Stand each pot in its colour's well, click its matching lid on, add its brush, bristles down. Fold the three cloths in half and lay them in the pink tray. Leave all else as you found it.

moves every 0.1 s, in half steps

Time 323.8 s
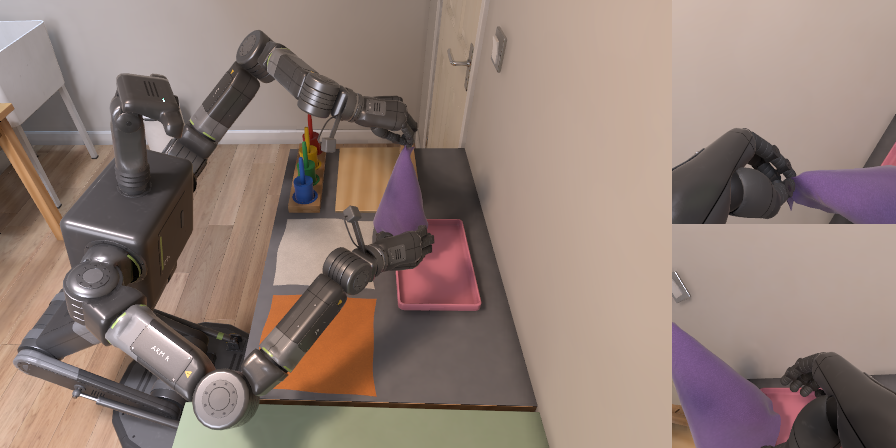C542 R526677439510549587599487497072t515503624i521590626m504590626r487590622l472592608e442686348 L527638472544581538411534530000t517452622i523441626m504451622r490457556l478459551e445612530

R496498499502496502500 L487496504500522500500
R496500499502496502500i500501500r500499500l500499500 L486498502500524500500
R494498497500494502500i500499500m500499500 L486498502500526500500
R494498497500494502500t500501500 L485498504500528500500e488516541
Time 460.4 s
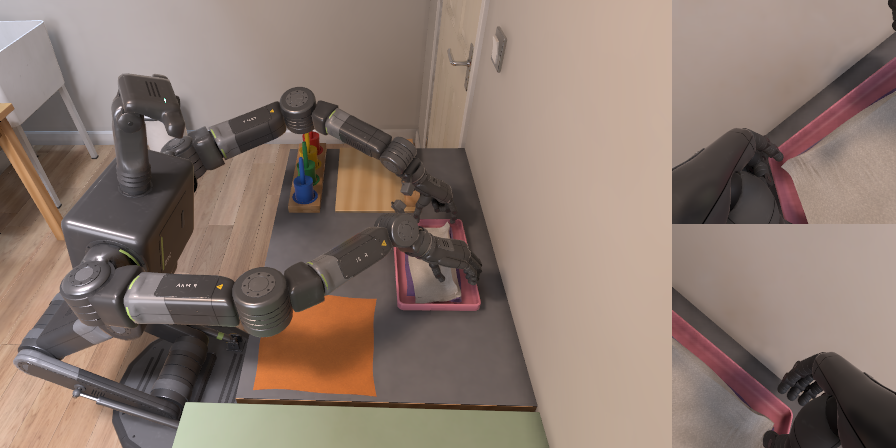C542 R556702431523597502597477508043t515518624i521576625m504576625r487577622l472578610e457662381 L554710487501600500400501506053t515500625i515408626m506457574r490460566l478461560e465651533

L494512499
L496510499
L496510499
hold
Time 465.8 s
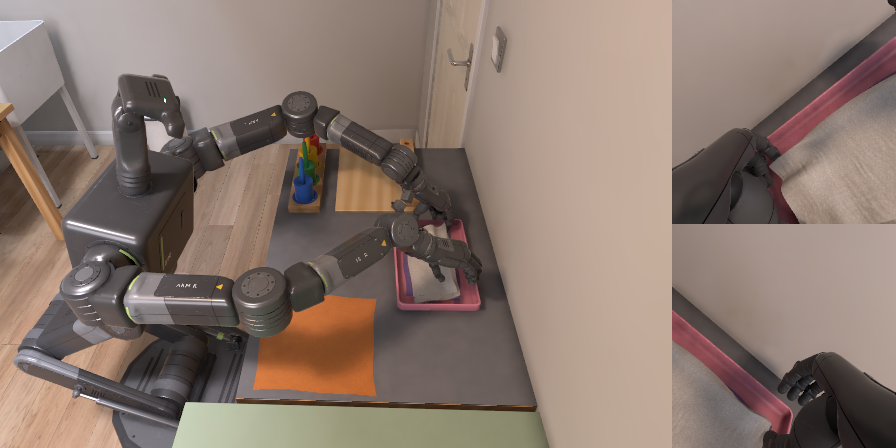C542 R556702431523597502597477508043t515518624i521576625m504576625r487577622l472578610e457662381 L553716486498600500400498506047t515498624i515414625m506456574r491460566l479461559e465653533

Li501511500l501500497
Lt500493500m500500497r500500497
Lt500495500i500505500m500500497r500500497l501500498
Lt500497500i500503500m500500497
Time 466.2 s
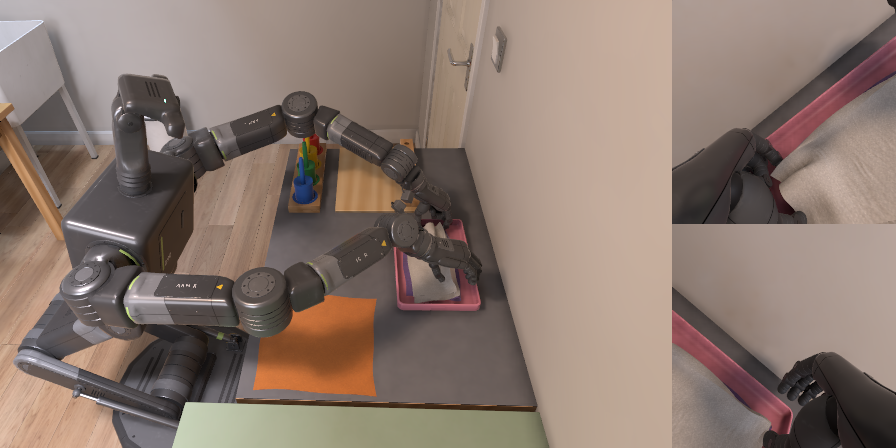C542 R556702431523597502597477508043t515518624i521576625m504576625r487577622l472578610e457662381 L553716486498600500400498506031t515487624i516425625m506456570r491460562l479461556e465653533

Lr499499499l500499499
Lt500498500
Lm500500501r500499501l500500501
Lt500499500
Lt500503500i499496500m500500503r500500502l500500502
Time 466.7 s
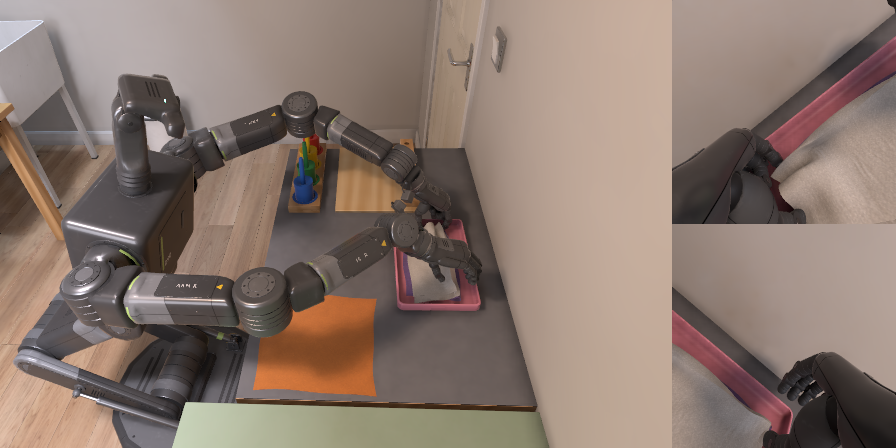C542 R556702431523597502597477508043t515518624i521576625m504576625r487577622l472578610e457662381 L553716486498600500400498506029t515485624i516426625m506456569r490459562l479460556e465653533

L498500500t500501500m500500504l500501502
Lt500507500i500489500m500500504r499500503l500501503
Lt500502500i500495500r500500502
L498500500t500507500i500490500r500500502
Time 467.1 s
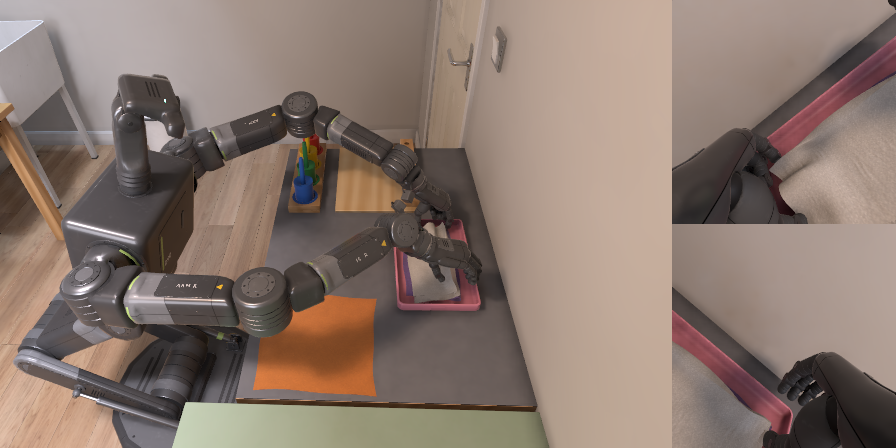C542 R556702431523597502597477508043t515518624i521576625m504576625r487577622l472578610e457662381 L553716486498600500400498506037t515489624i515418625m506456574r490460565l479461559e465653533

Lt500503500i500495500
Lt500509500i500489500r500500501
L498500498500500498500t500505500i500494500
L500500498t501510499i501490499
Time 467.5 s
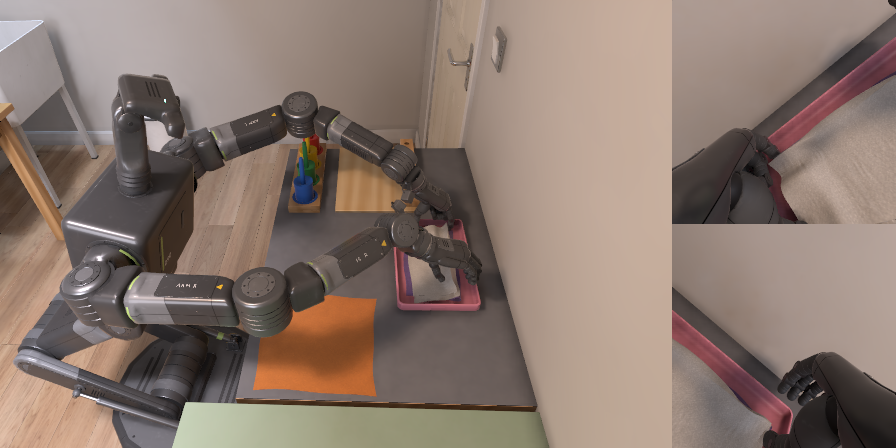C542 R556702431523597502597477508043t515518624i521576625m504576625r487577622l472578610e457662381 L554716486498600500400498506048t515496624i515409625m506456574r490460566l479461559e465654533

hold
Lt501513499i501488499
Lt500508500i500498501
Lt500509499i499499501
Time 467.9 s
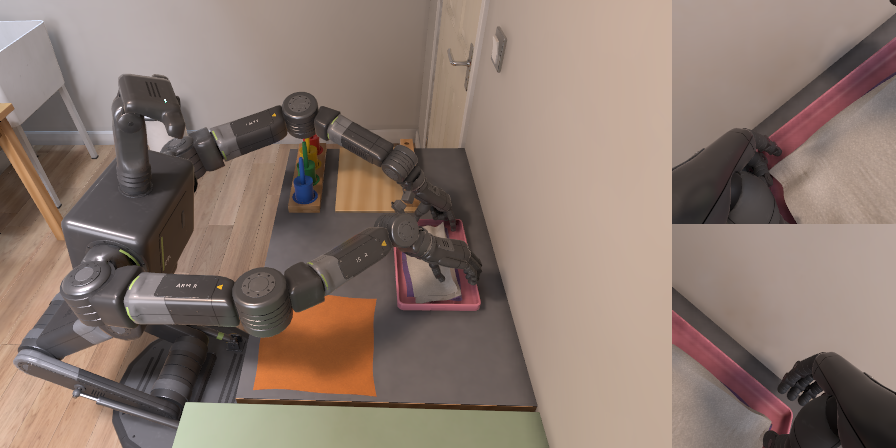C542 R556702431523597502597477508043t515518624i521576625m504576625r487577622l472578610e457662381 L554716486498600500400498506066t515508624i516399625m506456574r490460566l479461559e466654533

Li499502501
hold
Lt499500500
L498496500t500498501
Lt500497501
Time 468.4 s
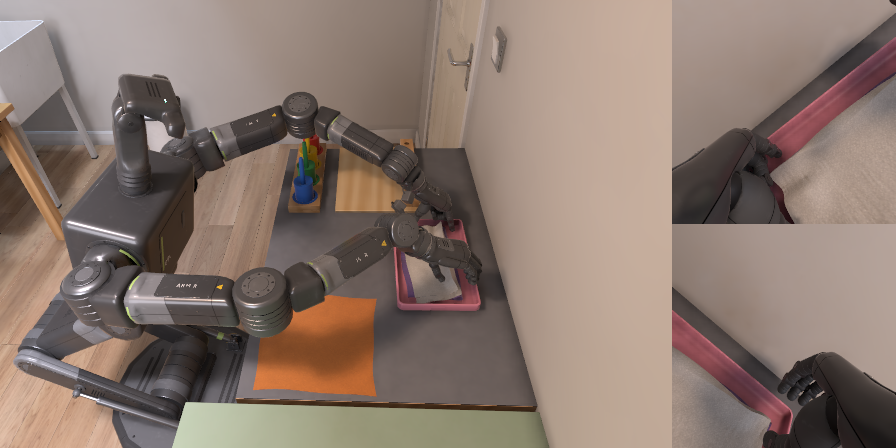C542 R556702431523597502597477508043t515518624i521576625m504576625r487577622l472578610e457662381 L554716486498600500400498506069t515512623i515400626m506456574r490460566l479461559e466654533

Lt500496501
Lt499496501
L494498499t499496501
L492498499
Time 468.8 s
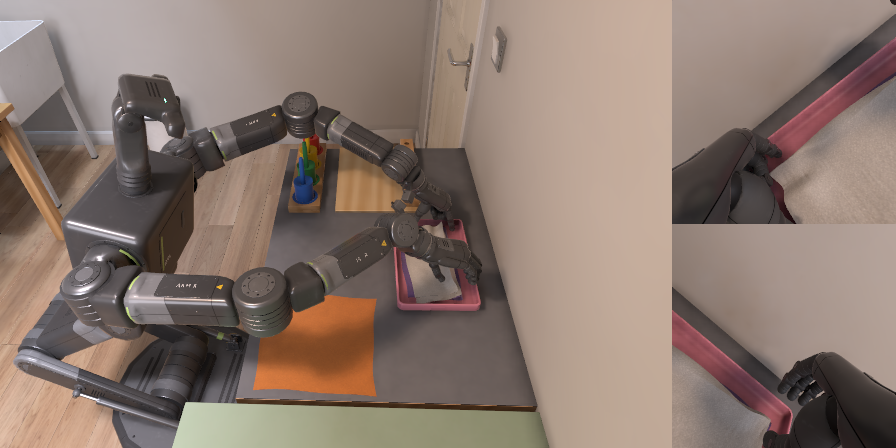C542 R556702431523597502597477508043t515518624i521576625m504576625r487577622l472578610e457662381 L554716486498600500400498506065t515509624i515400626m506456574r490460566l479461559e465654533

L492496499t500497501
L496488499t500498500
L496478497500502498500
L492460497501504496500e496480501
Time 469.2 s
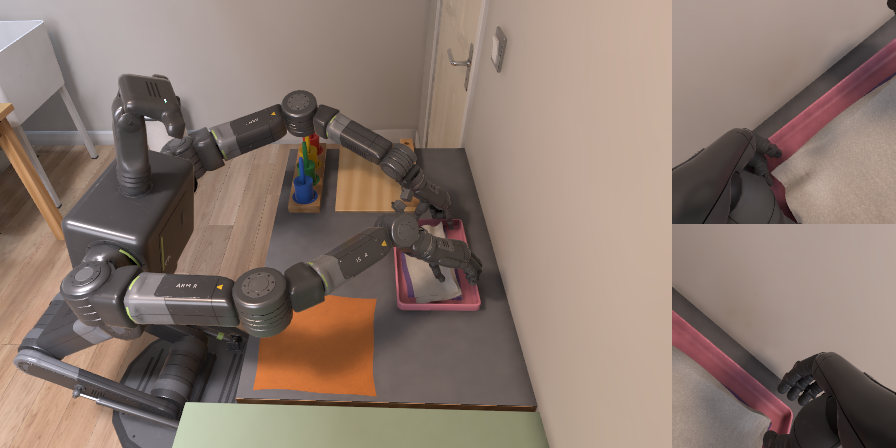C542 R556702431523597502597477508043t515518624i521576625m504576625r487577622l472578610e457662381 L553714487499600500400499506061t515505625i515400626m506456574r490460566l479461559e465653534

L488446496501506496500t500501500
L486440498501506496500
L488450498501504496500t500501500
L492470497
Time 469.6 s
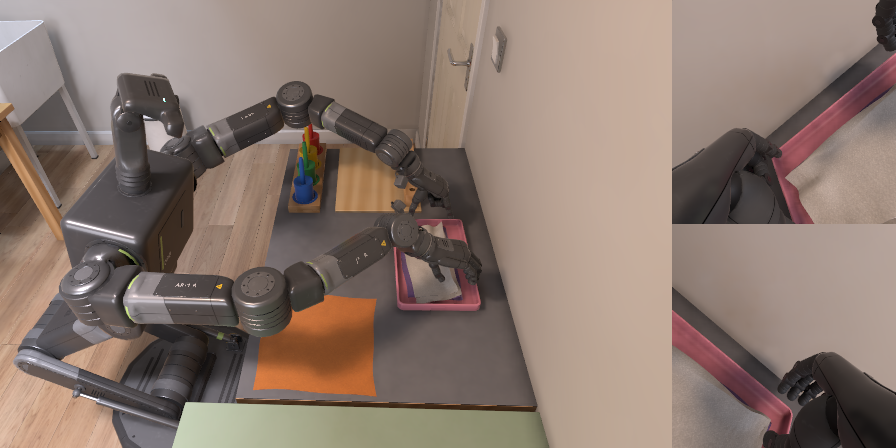C542 R556702431523597502597477508043t515518624i521576625m504576625r487577622l472578610e457662381 L551704486502600500401502510063t515506625i515400626m506456574r490460566l479461559e463647536

hold
hold
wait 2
Lt500501500i501499500m500500507r500501502l500500501
Lt500503499i503497499m499492527r500502516l501502509
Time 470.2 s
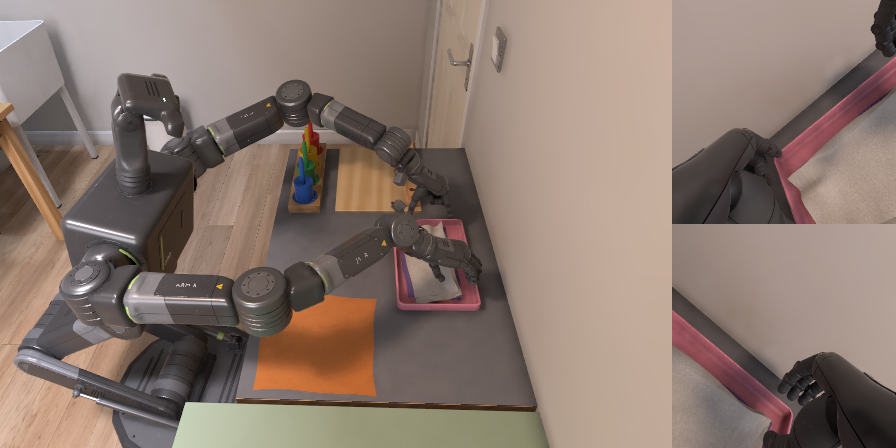C542 R556702431523597502597477508043t515518624i521576625m504576625r487577622l472578610e457662381 L551703486502600500401502510063t515506625i515400626m506456574r490460566l479461559e462647537

Lt500505499i505495499m498467545r498483545l500496531
Lt500505499i505495499m498445541r497453553l496469546
Lm499452521r497440536l491439533
Lm499472505r500455510l492445512
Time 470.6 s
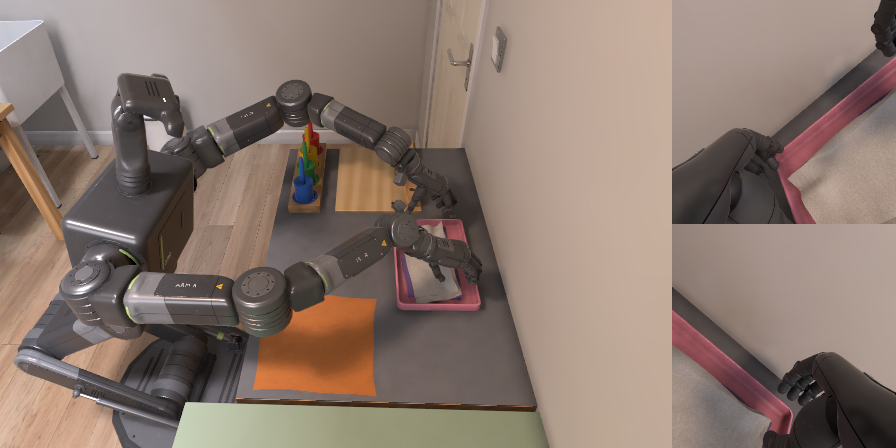C542 R556702431523597502597477508043t515518624i521576625m504576625r487577622l472578610e457662381 L551703486502600500401502510096t515512623i521395624m504407626r487419623l473432608e462647537

L498496498m500486500l497466495
Lr500488498l501487495
R494496497t500499500i500501500m500501500l500501500 L494496497500502500500t500499500i500501500m500498499r500494499l502495497
R485494490502500502500 L485494490
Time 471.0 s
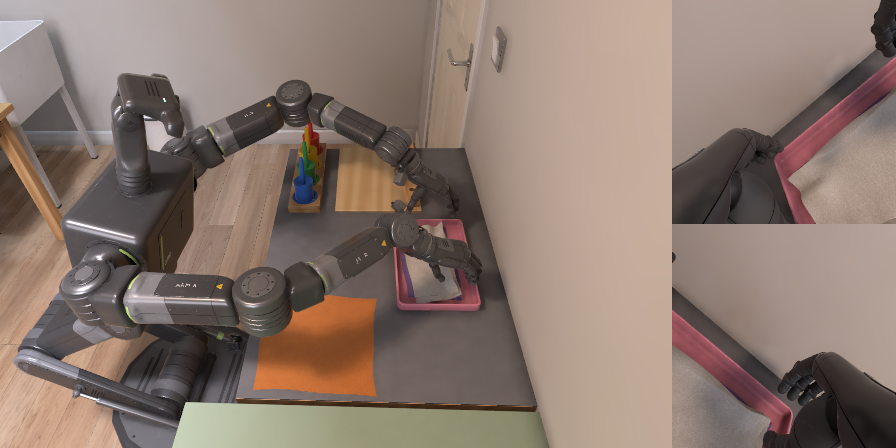C542 R556702431523597502597477508044t515518624i521576625m504576625r487577622l472578610e457662381 L551703486502600500401502511096t515512623i521395625m504394625r488395622l472398603e462647537

R472492482501500506500t500498500i500502500m500502500r500502500l500502500 L474490482500502500500t500497501i500503501m500503500r500502500l500501501
R457488472501502508500 L461486472500502500500m500503500
R446486468501502510500t500497500i500502500m500502500r500503500l500503499 L450482465500504500500t500494501i500505501m500504500r500503500l499501501e491482507
R439484463500500512500t500498500 L443482460500506500500t501493502i500503501m500501500r500505500l500502501e491478505
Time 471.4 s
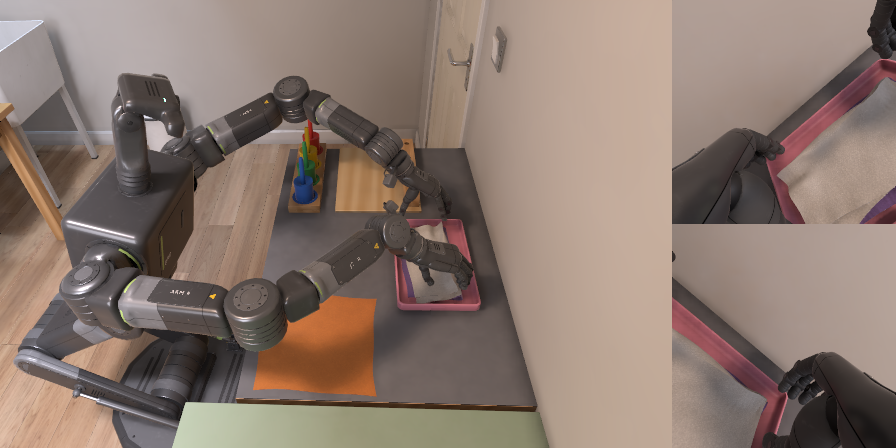C542 R550701427518598502598481507047t515516624i521578625m504578625r487579622l472580610e455660371 L545701482502600500401502512096t515509624i521398625m504398625r488397622l472399604e461644539

R435484461500500514500t500497500i500502500m500502500r500502500l500503500 L439482457500506502500t500499500i500500499m500501500r500503500l500501500e492478503
R433484458502500516500m500502500 L437482457502506502500t500496500i500503500m500506501r500504500l500502501
R433482458502500516500t500497500i500503500m500503500r500503500l500502500 L437480457t500498499m500505500r500504500l500504502
R433486458500502514500r500502500e473486448 L440486455500504502500t500496500i500504500m500505500r500504500
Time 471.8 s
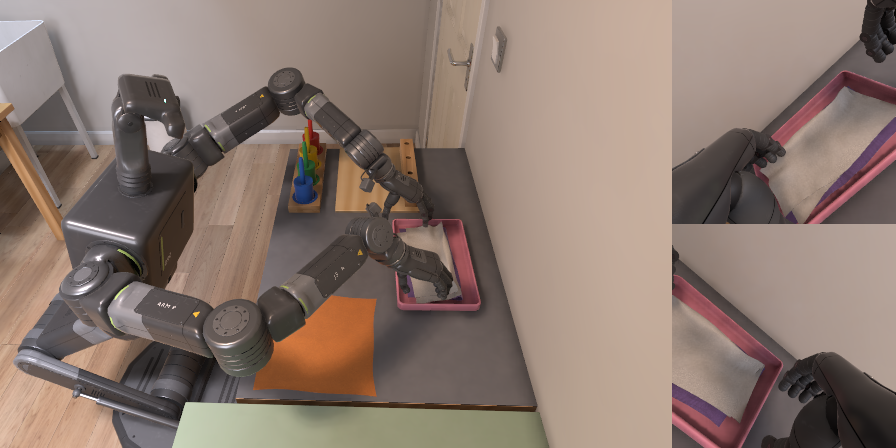C542 R536698419509600503599491506052t515513624i521580625m504580625r487581622l472584609e450657358 L532697473501600500401501517086t515503625i521402626m504402626r488402622l472403606e458639539

R435486459500502512500t500499500e471486449 L442490453500504502500t500496500i500504500m500504500r500504500l500503501
R433492456501500510500e467492445 L442494450t500495500m500505500r500505500
R434498452 L443500448i500504500m500505500l500502501
R436504453 L443502448t500497500r500503500
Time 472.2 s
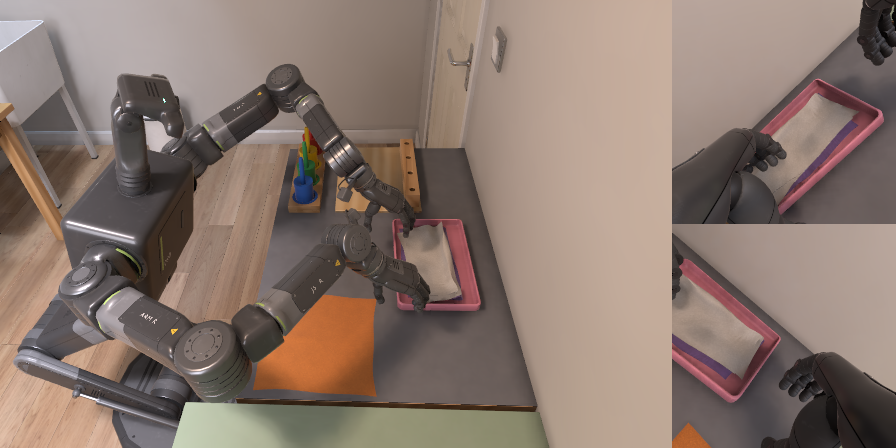C542 R522696410502600503600498506055t515512624i521582625m504582625r487582622l472585609e442655345 L520696463501600500402501518076t515498625i521406626m504408625r488408622l472407608e459636537

R438502453 L445502448t500498500i500503500m500503500r500503500l500502501
R436502453 L445504448t500498500i500499500m500501500e509486467
R436504453 L444504450t500491500i500503500m500502500r500503500l500502501e507482463
R436504453 L442502450t500498500i500502500m500502500
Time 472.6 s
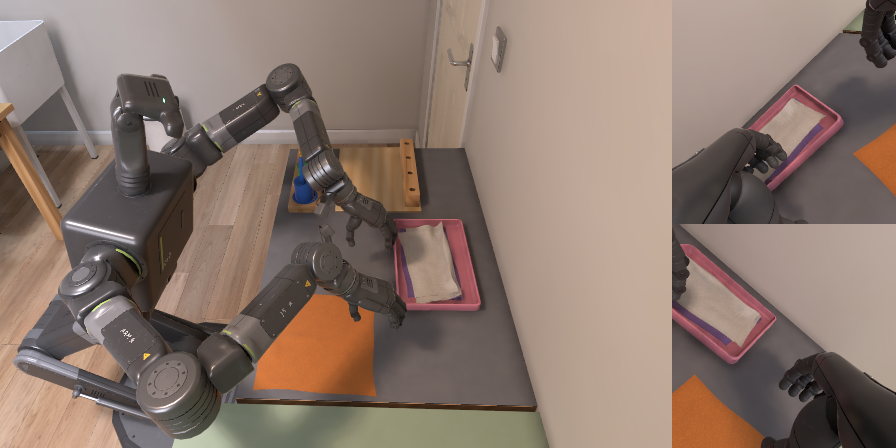C542 R507697398502600503600498506056t515512624i521582625m504582625r487582622l472585609e432656333 L507697450501600500402501518068t515493625i521409626m504411625r488411622l472409609e460633530

R436506453 L442504450t500499500i500503500m500503500r500502500l500502500
R436504453500500502500 L445504448t500500499i500499500m500501500
R436504453 L445504448t500493500i500502500m500501500r500502500l500502500
R438504453e433502458 L444504450t500499500m500502500
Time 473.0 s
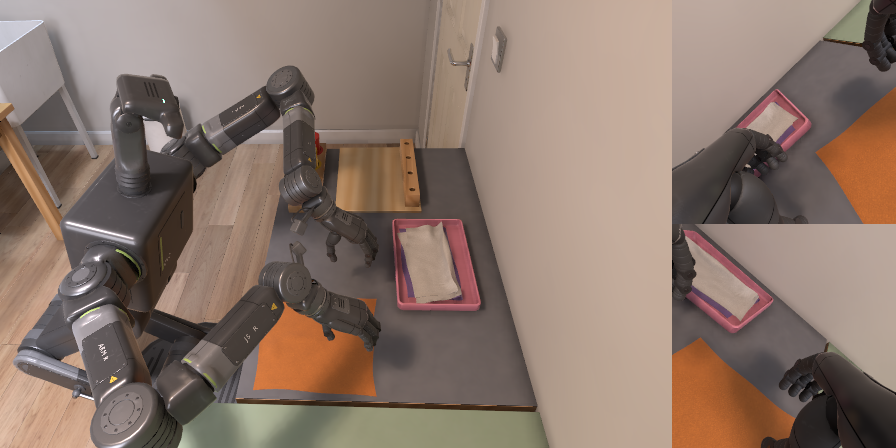C542 R494699388501600503600499506056t515512624i521582625m504582625r487582622l472585609e419659323 L495699439501600500402501518063t515490624i521411626m504413625r488413622l472412609e462631521

R440508455 L444510454t500500501i500503500m500503500r500503500l500502500
R443518462 L447520460t500502500i500504500m500503500
R448534468 L452534467t500499500m500503500r500502500l500502500e508504455
R457544474 L463546477t500500499i500499500m500501500e510510461
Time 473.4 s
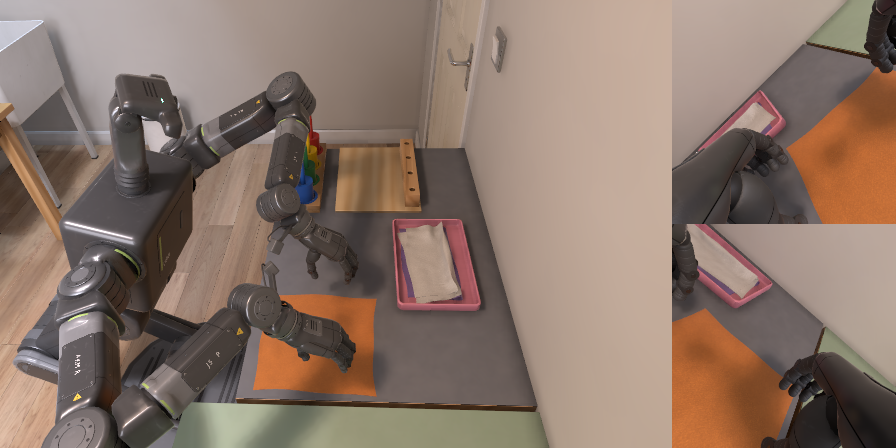C542 R483702379501600503600499506056t515512624i521582625m504582625r487582622l472585609e405661315 L485702431501600500402501518059t515490625i521415626m504416625r488416622l472414609e464630510

R468550483 L472550484t500492500i500502500m500503500
R481544491 L481544491t500499500m500501500
R490534499 L490530499t500501500
R496520501 L496520501m500499500
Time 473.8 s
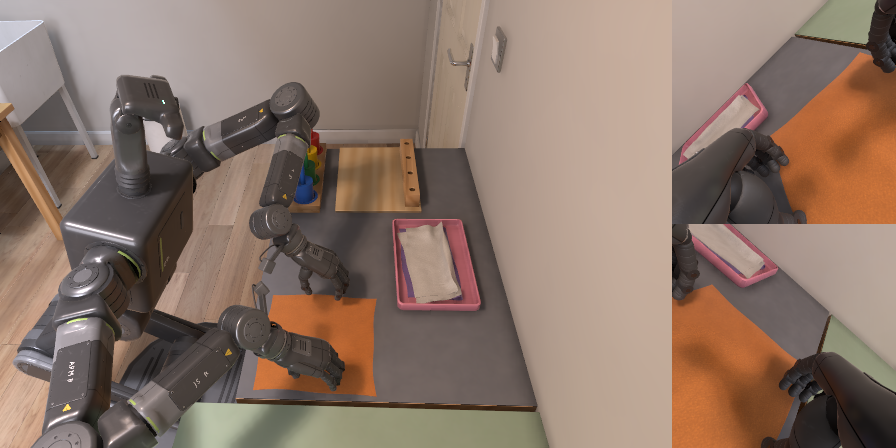C542 R477713376501600503600499506056t515512624i521582625m504582625r487582622l472585609e400665313 L480713427500600500402500518054t515487624i521417626m504418625r488417622l472415609e466634505

R498510502 L500510502
L500504502
L498500502
hold
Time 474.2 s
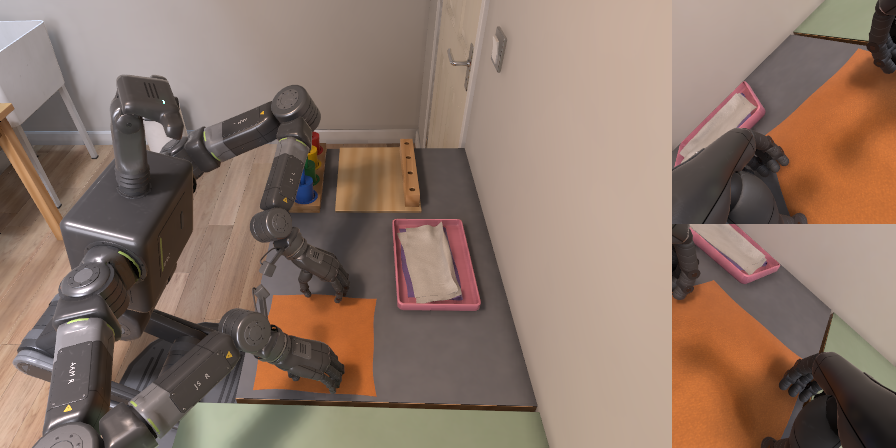C542 R477715376501600503600499506056t515512624i521582625m504582625r487582622l472585609e399666313 L480714427500600500402500518056t515489624i521418626m504418625r488417622l472415609e466636505

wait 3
R499498504 L499498504
R499498506 L501498506
hold
hold
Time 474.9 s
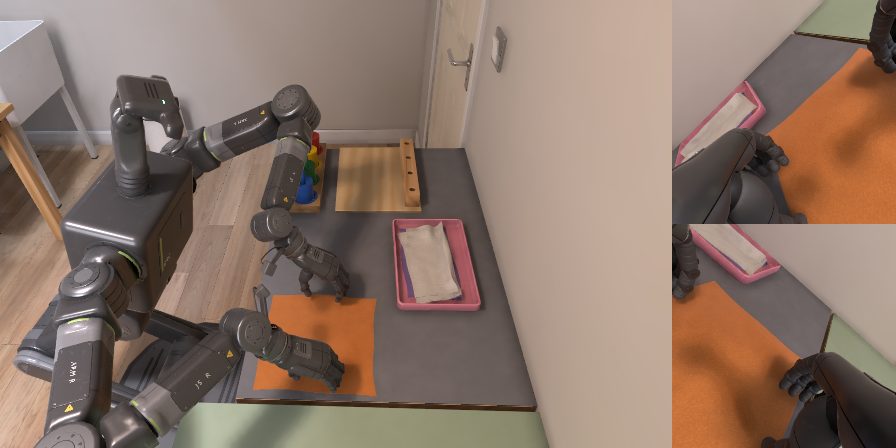C542 R477715376501600503600499506056t515512624i521582625m504582625r487582622l472585609e400666313 L481714428500600500402500518056t515489624i521418626m504418625r488417622l472415609e466636505

hold
R502506500 L496506499
R504514501 L496514499
R504514501 L498514502
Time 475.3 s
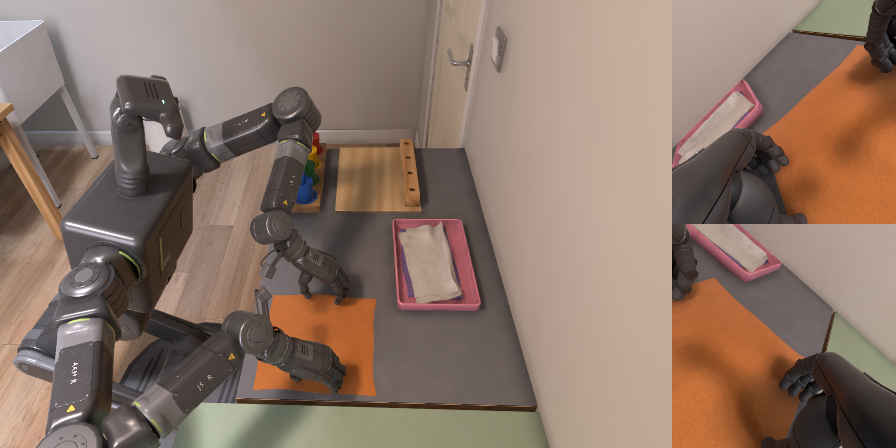C542 R478717376500600503600499506056t515512624i521582625m504582625r487582622l472585609e400666314 L480717428500600501402500518056t515489624i521418626m504418625r488417622l472415609e467637504

R502506502 L500508502
R500502502 L498504502
R498504502 L498504502
hold
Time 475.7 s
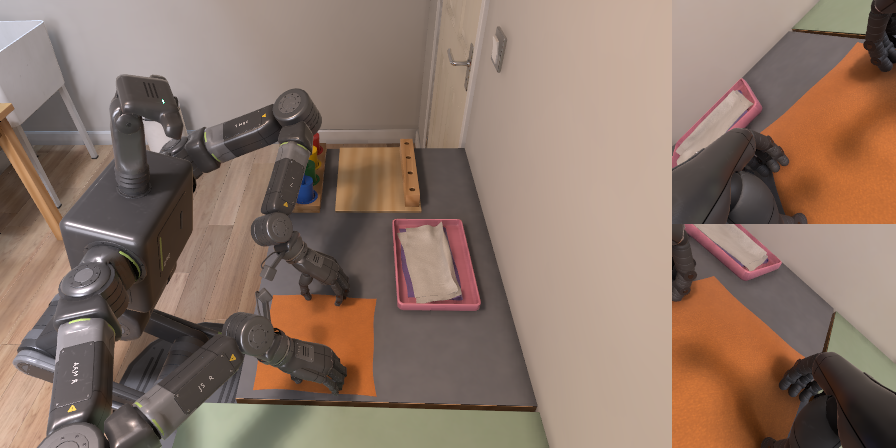C542 R478717376501600503600499506056t514511624i521582625m504582625r487582622l472585609e400667314 L480718428501600500402501518056t515489624i521418626m504417625r488417622l472415609e467638504

hold
Rt501501500r500498500l500498500 Lt500498500i500502500m500502500r500503500l500502500
Rt501506500i500497500m500499500r500494500l500494500 Lt500493500i500503500r499506500l500505500
Rt501512499i500494500m500497500 Lt501486499i500506499m500503499l500505500
Rt501516499i500493500m500496500 Lt501481498i500509499m500505499r500504500
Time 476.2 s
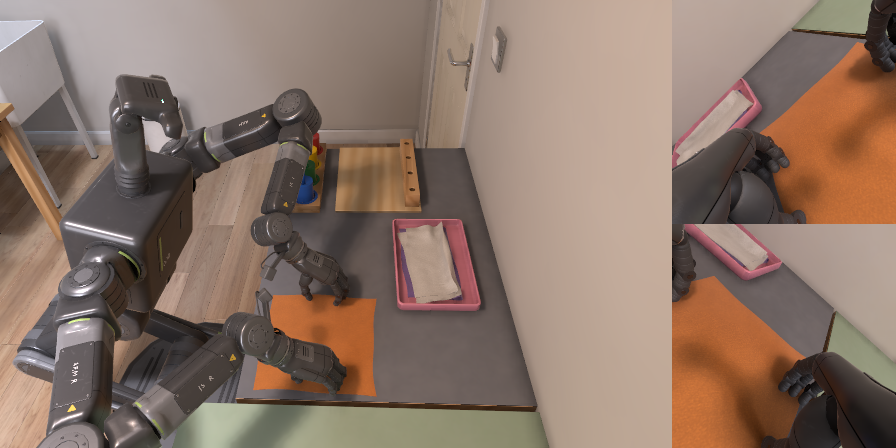C542 R478718376501600503600499506050t515515624i521578625m504582625r487577622l472579609e401667314 L480718428500600500402500518048t515484624i521422625m504419625r487422622l472420609e467638504

Rt501518498i500493500m500494500r500498500l500498500 Lt501480497i500509499m500507499r500503500l500503500
Rt501517497i500492499m500492499r500497500l500497500 Lt501486498i500507500m500506500r500505500l500505500
Rt501509498i500495499r500495500l500495500 Lt500496499m500505500r500506500l500506500
Rt500501501m500492500r500494500l500494500 Lt500502501m500504501r500506500l500506500
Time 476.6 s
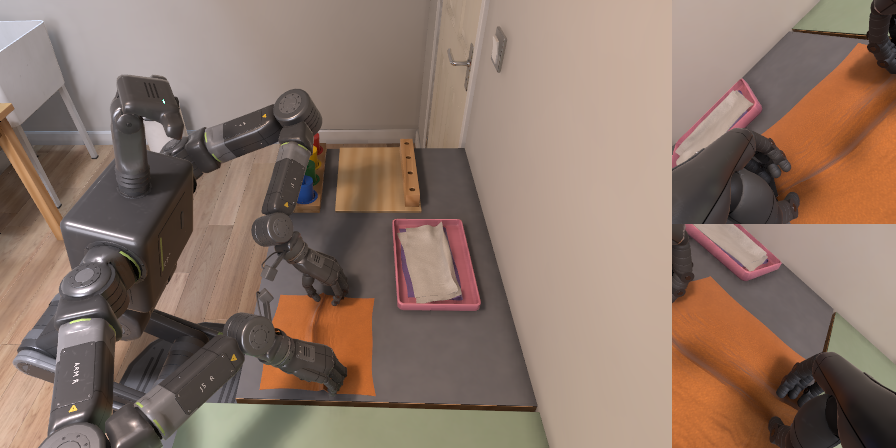C542 R479718376501600503600499506027t516532622i521570624m504578625r487573622l472575609e401667314 L481718427501600500402501518027t516468622i521427625m504427624r487428622l472426609e467638504

Rt499484503i500508501m500499501r500505500l501505500 Lt499504502r500505500l500505500
Ri500509501 Lt500504502r500504500l500504500
Rt499489501i500504501m500497500r500504500l500504500 Lt500503501i500502500m500502500
Rt500491500i500500501 Lt500505500i501500500m500501500r500499500l500499500
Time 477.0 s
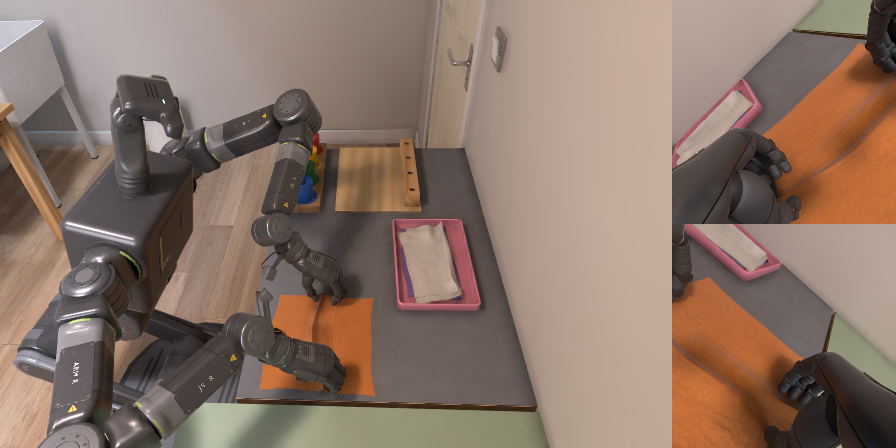C542 R478717376501600503600498506041t515522624i521577625m504578625r487577622l472579609e400667314 L481718427501600500402501518028t515471624i521429625m504427625r487433622l472431609e467638504

Rt500492500i500499500r500499500l500499500 Lt500508501i500497500m500498500r500494500l500494500
Rt500492501m501496500 Lt500510501i500495500m500496500r500491500l500491500
Lt500509501
Lt499510500i500496500m500497500
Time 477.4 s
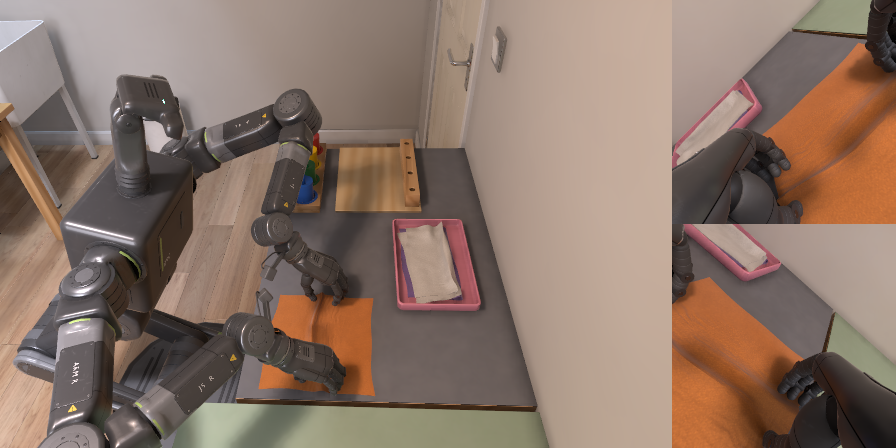C542 R478717376501600503600498506044t515517624i521576625m504577626r487577622l472579609e400667314 L480718428501600500402501518037t515476624i521425625m504425625r487424622l472422609e467638504

Rt499495500 Lt499510500m500498500
Lt499510500
Rt499499500i500498500m500497499r500498500l500498500 Lt500503501i500501500m500501501r500502500l501502500
Rt500506500i500497500r500494500l500494500 Lt501494500i500502500r500505500l501505500
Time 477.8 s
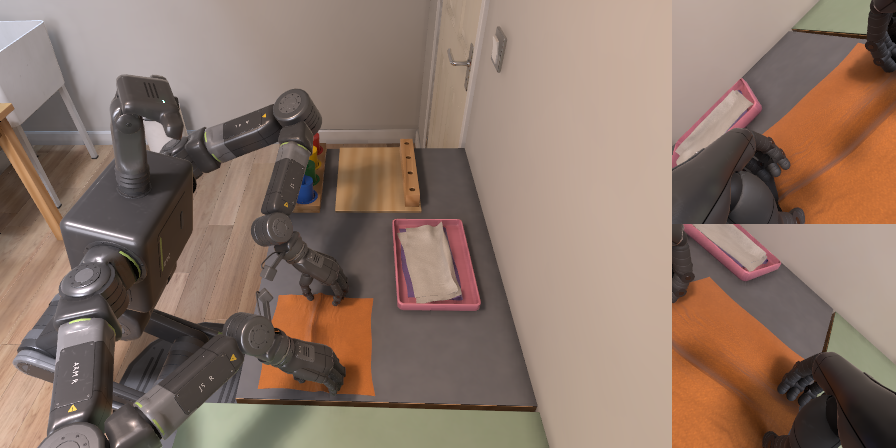C542 R478717376501600503600499506044t515517624i521576625m505576625r487576622l473578609e400667314 L480718428501600500402501518044t515483624i521424625m504424625r487424622l472422609e467638504

Rt501514498i500494499m499496499 Lt501486499i500506500m500502500
Rt501519496i500491498m500496499r500496500l500496500 L498502502t502478496i500509499m500505499l500503500
Rt501515497i500494499r500497500l500497500 Lt501484497i500508499r500503500l500503500
R500502502t500506499m500497500r500496500l500496500 Lt500494499m500506499r500504500l500504500
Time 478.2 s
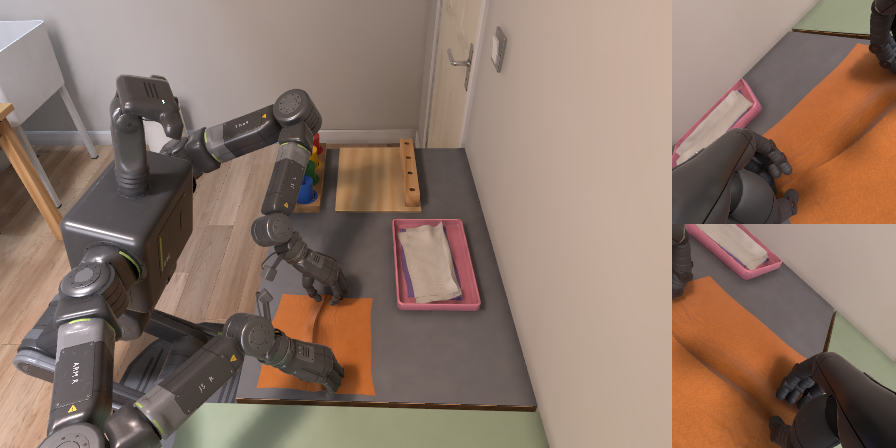C542 R478718376501600503600499506020t516534621i521567624m505571624r487570622l472572609e400667314 L481718427501600500402501518019t516463621i521432625m504427625r487430622l473428609e467638504

Rt500497502i500500501m500498501r500496500l500496500 Lt499503501i500502500m500505500r500505500l500505500
Rt500495502i500501501r500497500l500497500 Lt499506502i500501500r500504500l500504500
Ri500501501r500498500l500498500 Lr500503500
Rt500495501i500502500r500501500l500501500 Lt500505501i500499500m500501500r500499500l500499500
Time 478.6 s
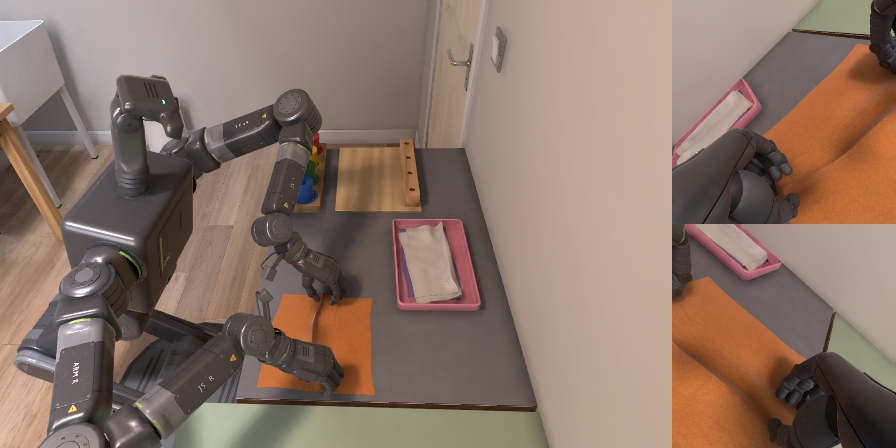C542 R478718376501600503600499506024t516530623i521568625m504570625r487566622l472568609e400667314 L480718427501600500402501518023t515468623i521432625m504429625r487434622l473432609e467638504

Rt499493501i500503500m500501500r500504500l500504500 Lt500507501i500497500m500499500r500496500l500496500
Rt499491501i500504500m500502500r500506500l500506500 Lt500509501i500496500r500493500l500493500
Rm500502501r500505500l500505500 Lt500509501m500498500
Rt499491501m499502501 Lt500509502i500498501
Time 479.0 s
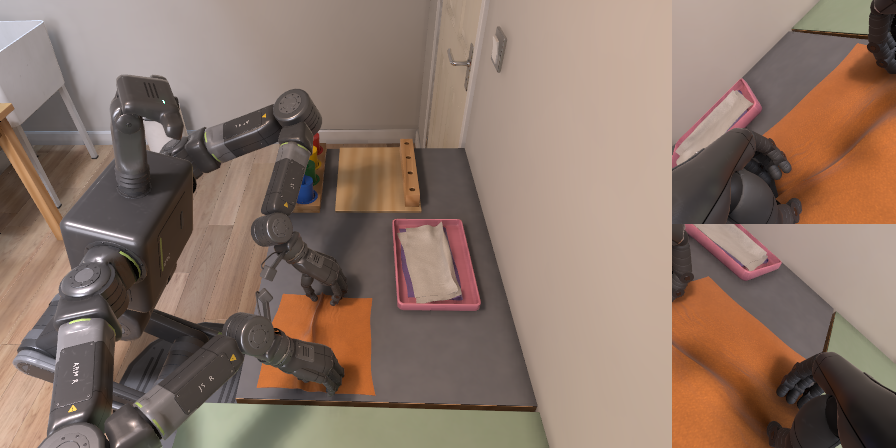C542 R478718376501600503600499506030t515526623i521572625m504571625r487572622l472574609e400667314 L480718427501600500402501518031t515474623i521429625m504428625r487428622l472426609e467638504

Rt500495501i500499500m499500501r500499500l500499500 Lt500504501i500501501m500501501r500501500l500501500
Rt500502500r500495500l500495500 Lt500498500i500500501m500501500r500505500l500505500
Rt501507499i500497500m500499500 Lt500493499i500503500m500502500r500506500l500506500
Rt501512498i500495499m500498499 Lt500492499i500503499m500503499
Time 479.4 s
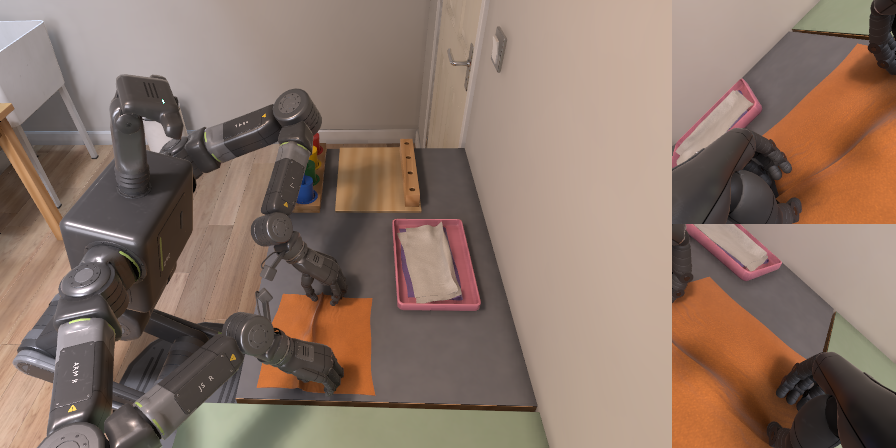C542 R478718376501600503600499506029t515527623i521570625m504571625r487568622l472570609e400667314 L480718427501600500402501518029t515473624i521429626m504429625r487432622l472430609e467638504

Rt501510498 Lt500495499m500502500
Rt500504500i500498500m500498500r500498500l500498500 Lt500499500r500502500l500502500
Rt500498501 Lt500502501i500502500
Rt499495502i500501501r500498500l500498500 Lt500503501i500501500
Rr500498500l500498500 Lr500501500l500501500
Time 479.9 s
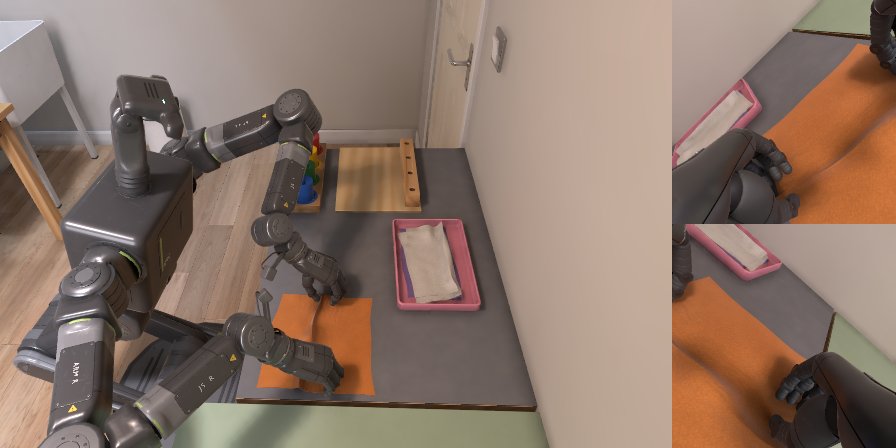C542 R478718376501600503600499506019t516534623i521567625m504570624r487566622l472568609e400667314 L480718427501600500402501518023t515469623i521430625m504430625r487435622l472433609e467638504

Rt500496501i500501500 Lm500501500
R496498501r500498500 Lt500503500r500499500l500499500
R496492501t500496501l501499500 Lt500504501i500502500m500502500r500497500l500497500
R498488502 Lt500500501i500501500m500501500r500500499l501500500
R500484502t500498500 Lt500494499i500504500m500502500r500501500l500501500
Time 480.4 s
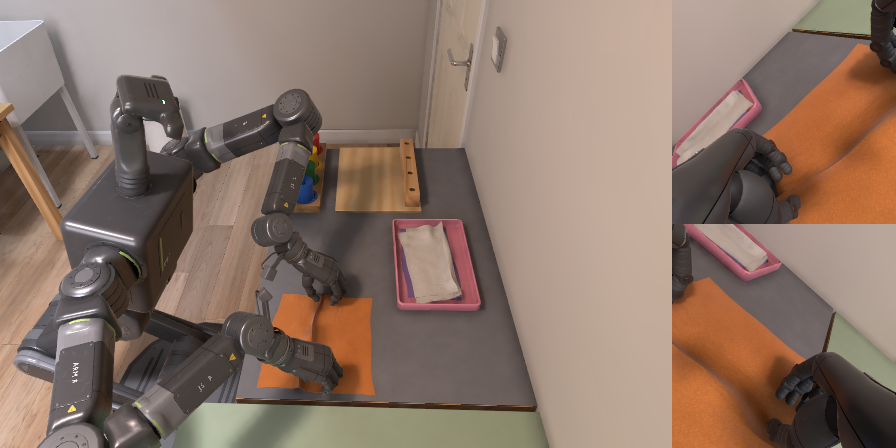C542 R478717376501600503600499506024t515530624i521568625m504569625r487563622l473566609e400666314 L481718427501600500402501518024t515470624i521431625m504431625r487434622l472431609e467638504

R500484502t500493501i500502501m500501501r500508500l500507500 Lt501485496i500508498m500504499r500502500l500502500
R498486502i500503501m500502501l500508500 Lt502477492i500513497m500507498r500502500l500502500
R496488501t500493500i500504500m500504500r500508500l500508500 L498500502t502481492i500512496m500507498r500502500l500502500
R494490503t500498500i500501500m500501500r500502500l500502500 Lt502487494i499509497m500506498r500503500l500503500
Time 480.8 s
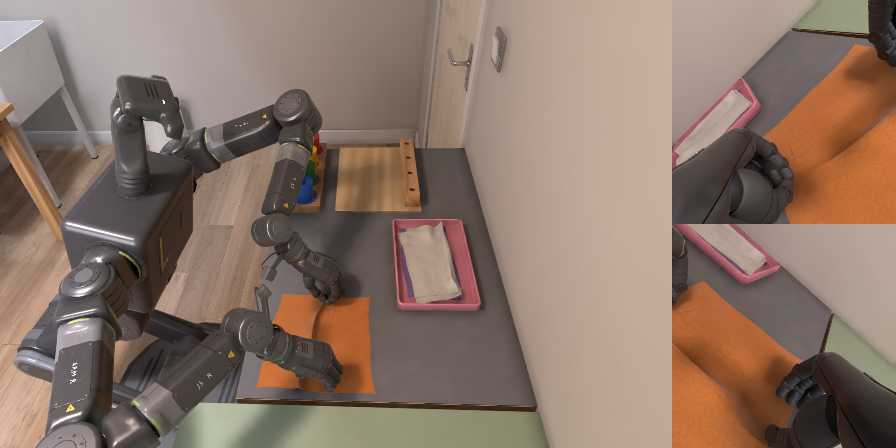C542 R478714376501600503600499506033t515523625i521571626m504571625r487571622l473573609e400666314 L480718427500600500402500518000t517450618i521442623m504437623r487436621l472434609e467638504

R494490503t500496500i500504500m500504500r500504500l500504500 Lt501494498i499505499r500503500l500503500
R492492503t500498500i500502500m500502500r500502500l500502500 Lt501493497i499507498m500503499
R492492503t500495500i500505500m500505500r500506500l500506500e496490499 Lt501493497i500508498m500503500r500502500l500502500
R492492503t500498500i500501500m500501500r500501500l500501500 Lt502491496i500510497m500503500r500502500l500502500
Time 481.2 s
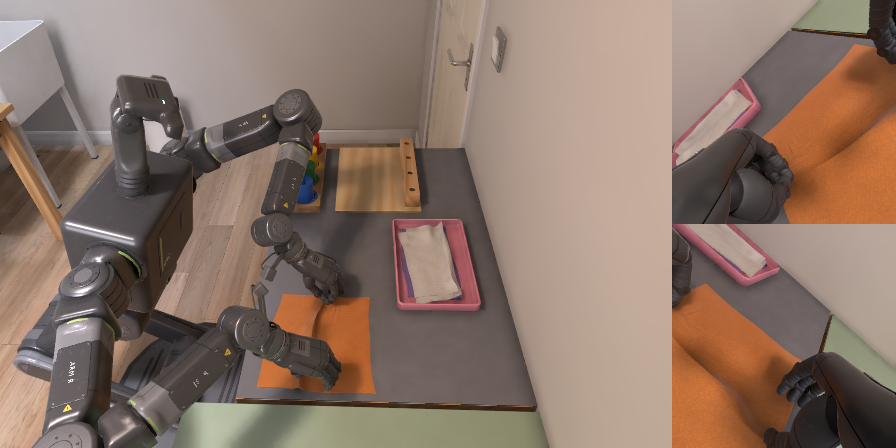C542 R476713376501600503600499506040t515520625i521574626m504575625r487575622l473577609e399665313 L480718427500600500402500518000t516448617i520441624m504441622r487439621l472437609e467638504

R490494503t500495500i500505500m500505500r500505500l500505500 Lt503490495i500511496m500503500r500502500l500502500
R488500502t500498500i500502500m500501500r500501500l500501500 Lt503489494i499512495m500504499r500502500l500502500
R486500500t500495500i500505500m500505500r500505500l500505500 Lt503489494i499513495r500502500l500502500
R486500502
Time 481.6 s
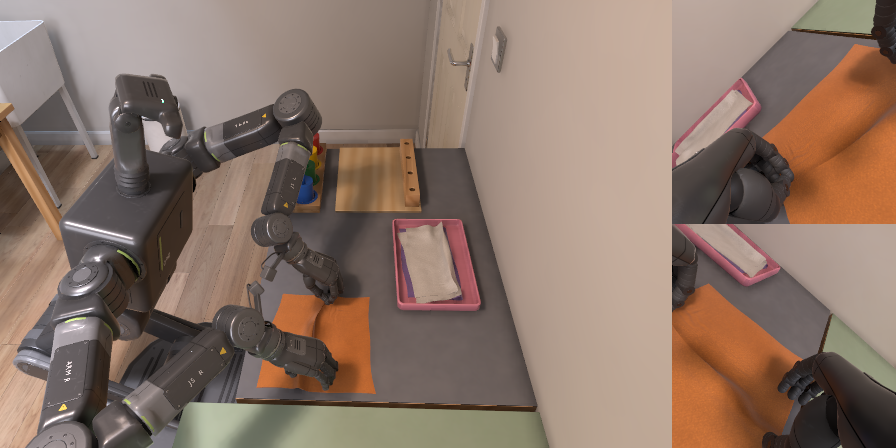C542 R474713376501600503600499506048t515516625i521578626m504578625r487579622l472581609e398664313 L480718427500600500402500518000t516447617i520441624m504444623r487442622l472440609e467638504

R492502503i500503500 Lt503488494
R498506502 Lm500503499r500501500l500501500
Li500514495
R498500502 Lt503488494m500504499r500501500l500501500
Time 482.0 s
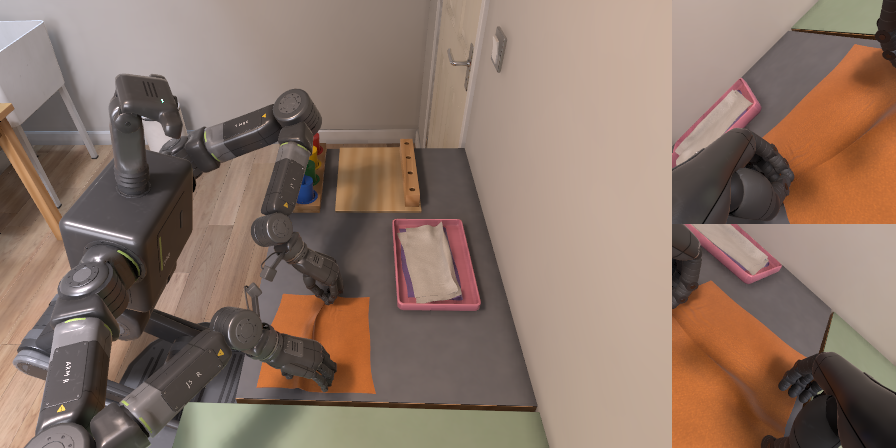C542 R473714376501600503600499506053t515513625i521581626m504581625r487581622l472584609e397665313 L480718427500600500402500518000t515446617i521441624m504444623r487443621l472441609e467638504

Lr500501500
L498498502r500501500l501501500
Lt503487493i498514495m501504499r500501500
L498496502r500501500l500501500
L498490502i499515494l500501500
L498486502500498500500t503486493i499516494m500504498r500501500l500501500
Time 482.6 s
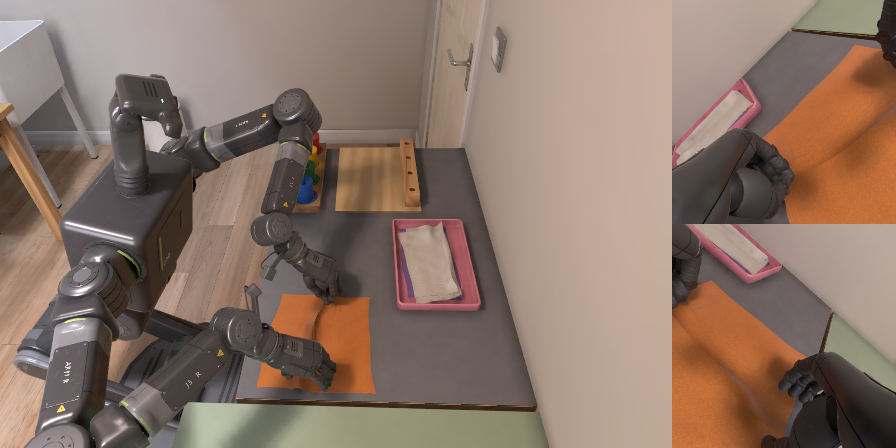C542 R473714376501600503600499506053t515513625i521581626m504581625r487581622l472584609e397665313 L480717427500600500402500518000t515446618i521441625m504445623r487445621l472443609e467637504

L498482502498496500500r500501500l500501500
L498482502498496500500t499521506i499498501m500495502r500494500l500494500
L498484502500494500500t500526506i500493500m500491502r500492500
L498488502500492498500t500518505i500499500m500496502r500496500l500496500
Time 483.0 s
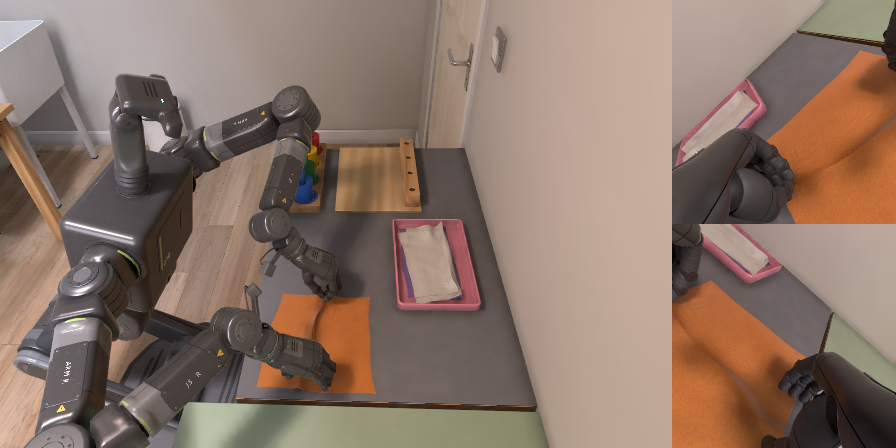C542 R473714376501600503600499506053t515513625i521581626m504581625r487581622l472584609e397665313 L480714427500600500401500515004t515459622i521440625m504441625r487440621l472439609e466636504

L498492502500492498500t500512502i500495500m500494501r500494500l500494500
Lt500504500i500499500m500498500r500497500l500496500e497494492
L500498502500496500500t500509500i500493500m500492500r500491500l500491500
L500500502t500502500i500499500m500498500r500498500l500498500
